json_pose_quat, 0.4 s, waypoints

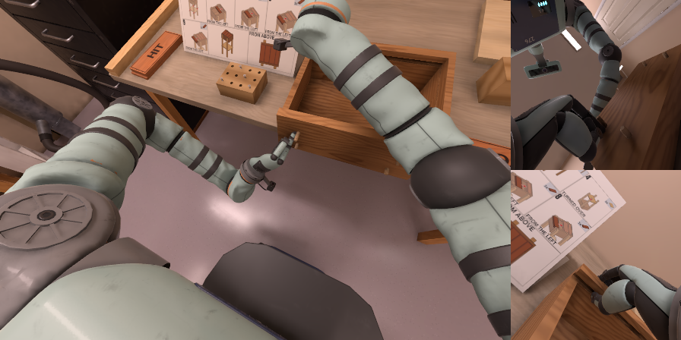R 683 122 819, 25 -1 -97, 97 -5 25, 11, tips 12 47 98, 20 70 106, 4 72 107. L 454 121 791, 93 -26 25, 35 45 -82, 0, tips 18 -37 68, 15 -40 105, 5 -37 62. Base. Head 27 50. Camera 220 37 1179, 30 29 -91, 43 -89 -14
{"right": {"position": [0.683, 0.122, 0.819], "rotation": [0.091, 0.720, 0.683, 0.088], "gripper": 0.011, "thumb": [0.012, 0.047, 0.098], "index": [0.020, 0.070, 0.106], "middle": [0.004, 0.072, 0.107]}, "left": {"position": [0.454, 0.121, 0.791], "rotation": [0.631, -0.222, 0.571, -0.476], "gripper": 0.000, "thumb": [0.018, -0.037, 0.068], "index": [0.015, -0.040, 0.105], "middle": [0.005, -0.037, 0.062]}, "base": [0.000, 0.000, 0.000], "head": [0.471, 0.872]}

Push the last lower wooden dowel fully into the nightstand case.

{"right": {"position": [0.680, 0.125, 0.818], "rotation": [0.094, 0.717, 0.685, 0.093], "gripper": 0.000, "thumb": [0.018, 0.068, 0.082], "index": [0.017, 0.035, 0.095], "middle": [0.004, 0.048, 0.100]}, "left": {"position": [0.470, 0.121, 0.792], "rotation": [0.632, -0.224, 0.571, -0.473], "thumb": [0.018, -0.037, 0.067], "index": [0.014, -0.042, 0.106]}, "base": [0.000, 0.000, 0.001], "head": [0.470, 0.871]}
